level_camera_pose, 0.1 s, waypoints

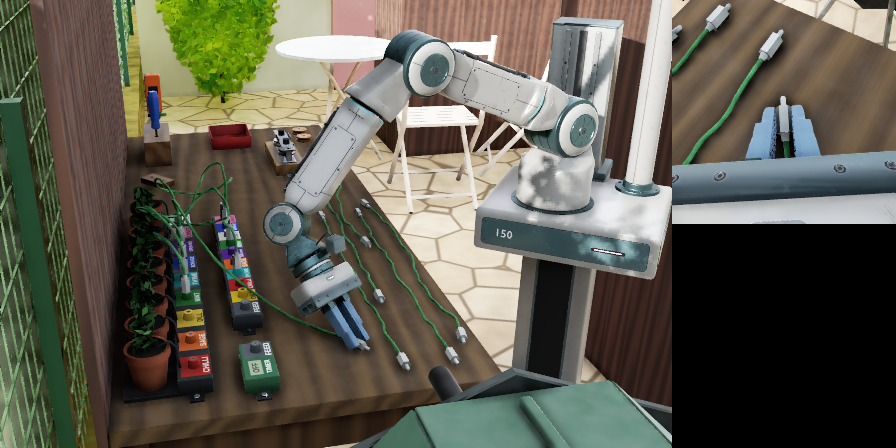R 31 683 1114, 52 71 -47, -67 -1 -74, 15. Base. Camera 699, 0 39 92, 100 0 0
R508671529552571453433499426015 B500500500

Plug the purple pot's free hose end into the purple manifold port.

R503651536543585470444500417000
